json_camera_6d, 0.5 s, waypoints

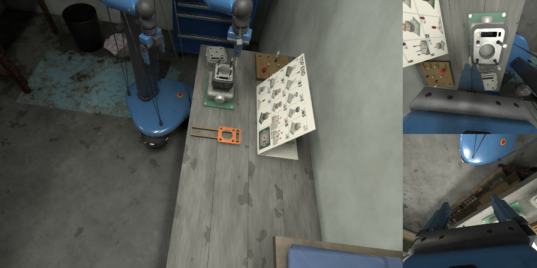R -221 -371 1196, 0 56 83, 59 -67 45, 94. L 166 -372 1168, 3 51 86, -95 -24 18, 5. Base. Camera 1046, 8 -51 -86
{"right": {"position": [-0.221, -0.371, 1.196], "rotation": [-0.805, -0.489, 0.336, 0.593, -0.667, 0.452], "gripper": 0.094}, "left": {"position": [0.166, -0.372, 1.168], "rotation": [-0.296, 0.828, -0.476, -0.955, -0.238, 0.179], "gripper": 0.005}, "base": [0.000, 0.000, 0.000]}

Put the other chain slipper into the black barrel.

{"right": {"position": [-0.221, -0.371, 1.196], "rotation": [-0.805, -0.489, 0.336, 0.593, -0.667, 0.451], "gripper": 0.094}, "left": {"position": [0.084, -0.321, 1.141], "rotation": [-0.098, 0.852, -0.515, -0.992, -0.125, -0.018], "gripper": 0.000}, "base": [0.000, 0.000, 0.000]}
